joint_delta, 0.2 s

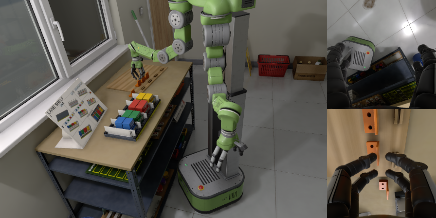R joints 59 0 45 54 139 122 -55, 318 -583 93, 2 0 -100, -69 72 -1, 14, tips 18 -15 146, 18 15 146, -18 15 146, -18 -15 146. L joints 68 -19 50 83 119 149 -114, 212 527 144, 0 0 -100, 97 26 0, 126, tips 18 74 147, 18 -74 147, -18 -74 147, -18 74 147. Torso joints 827. Base. Camera 667 1171 957, -24 -79 -56, -93 35 -10

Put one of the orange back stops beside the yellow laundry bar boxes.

R557552474457507476461501t500501500i500500500m500500500r500500500 L500500500500500499500500 B500500500
